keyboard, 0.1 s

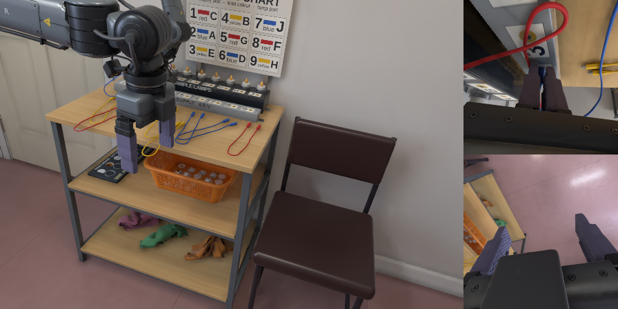R -120 331 528, 0 100 0, -45 0 -89, 94. L -308 507 1333, -48 80 36, -62 -2 -79, 10. Base. Camera 564, 5 52 85, 100 -9 0

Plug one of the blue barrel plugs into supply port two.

L> z13
